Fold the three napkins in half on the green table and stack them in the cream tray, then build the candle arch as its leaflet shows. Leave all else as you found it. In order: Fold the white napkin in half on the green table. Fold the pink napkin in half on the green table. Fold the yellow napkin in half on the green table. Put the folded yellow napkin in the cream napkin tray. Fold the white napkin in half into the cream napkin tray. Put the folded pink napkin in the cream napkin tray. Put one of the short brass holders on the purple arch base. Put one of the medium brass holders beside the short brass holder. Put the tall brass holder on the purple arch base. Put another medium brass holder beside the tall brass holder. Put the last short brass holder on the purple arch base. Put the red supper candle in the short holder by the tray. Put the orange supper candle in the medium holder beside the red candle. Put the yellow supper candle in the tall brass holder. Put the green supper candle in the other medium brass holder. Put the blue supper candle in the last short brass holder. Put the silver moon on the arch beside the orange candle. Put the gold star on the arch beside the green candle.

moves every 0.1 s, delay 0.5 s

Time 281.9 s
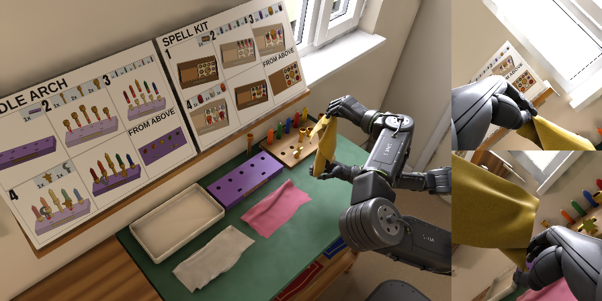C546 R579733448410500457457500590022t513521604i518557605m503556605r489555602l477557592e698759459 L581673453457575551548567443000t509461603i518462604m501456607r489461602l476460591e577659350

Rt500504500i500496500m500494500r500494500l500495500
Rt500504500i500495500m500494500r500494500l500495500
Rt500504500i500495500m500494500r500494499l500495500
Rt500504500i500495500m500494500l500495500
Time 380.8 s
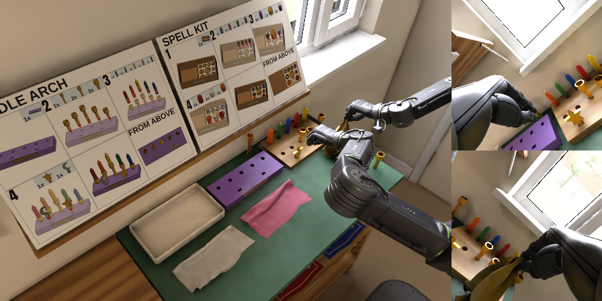C546 R616725504470590531438457566000t512537604i519542606m503541606r489538602l476540592e714673494 L581725475472590532559543431000t512465605i518457606m503458606r489458602l477457591e576670379

R513521481498494498500 L513522480497500498500
R513521481498494497500 L513521481497500498500
R512521481498494497500 L513521481
R512521482498494498500 L512521482498500498500e499509502
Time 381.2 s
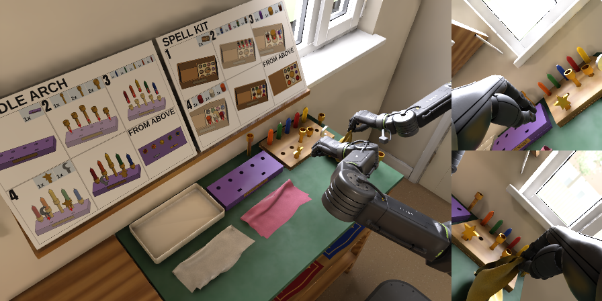C546 R620733498471592528434460563000t512537604i519542606m503541606r489538602l476540592e715675496 L585733469474592530560540430000t512465605i518457606m503458606r489458602l477457591e575673378

R512521482498494498500 L512521482498500498500
R513520483498493498500e504508501 L512520483498500498500
R513520483498493498500 L513519483498500498500
R513519484498494498500 L513519484
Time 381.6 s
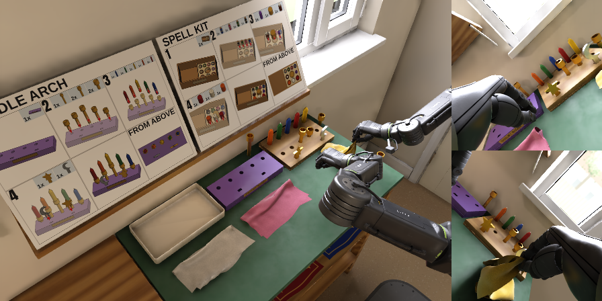C546 R624740492472593524429463559000t512537604i519542606m503541606r489538602l476540592e717679497 L589740462476593527561536429000t512465605i518457606m503458606r489458602l477457591e574676377

R512518484498494498500 L512518484498500499500
R512518485499495498500 L512518485498500499500
R512518485499495498500 L512517485498500499500e499508504
R512516485499496498500e505516502 L512517485498500498500
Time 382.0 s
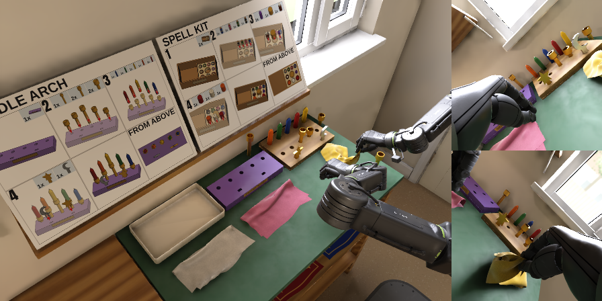C546 R628747486473594520424466555000t512538604i519542606m503541606r489538602l476540592e719683498 L593748456478594525561533428000t512465605i518457606m503458606r489458602l477457591e573679377

R512515485e506519502 L512515485
R512514485499498499500 L513514485e502503508
R512514485499499499500 L513514485499500499500e506495514
R513513485 L513513485e511486521
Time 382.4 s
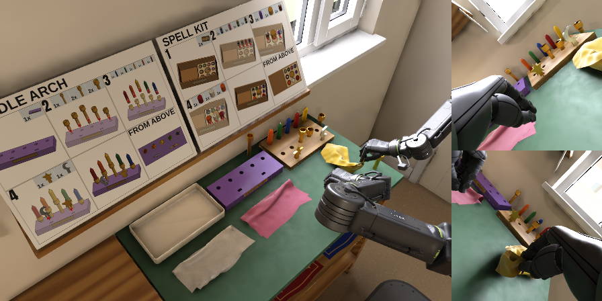C546 R632754481474595516419469550000t512537604i519542606m503541607r489538602l476540592e720686498 L597754451480595523562531428000t512465605i518457606m503458606r489458602l477457591e572684378

R513513485499500498500 L513513485498500499500e514482524
R512512486 L512512486e517480527
R512512486 L512512486498500499500e520481529
R511511487500500499500 L511511486e521482529
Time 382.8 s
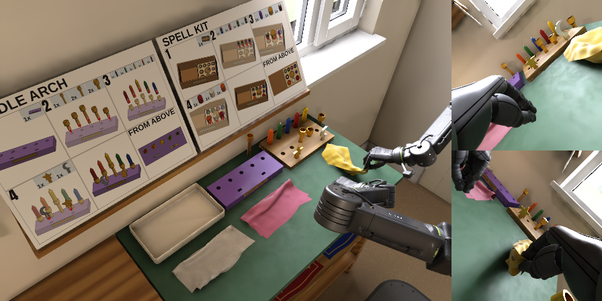C546 R635759476475596515417471547000t512537604i519542606m502541607r489538602l476540592e722692499 L601759446481596522562529427000t512465605i518457606m503458606r489458602l477457591e572686379

R508508490 L508507490e516488521
hold
hold
hold
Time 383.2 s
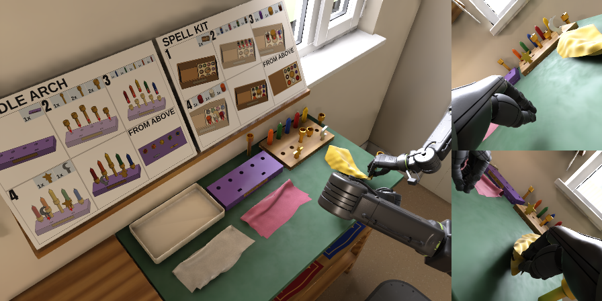C546 R640764471476596513416473547000t512538604i519542606m502541607r489538602l476540592e722695499 L606764442482596521563527427000t512465605i518457606m503458606r489458602l477457591e576681387

hold
hold
hold
hold
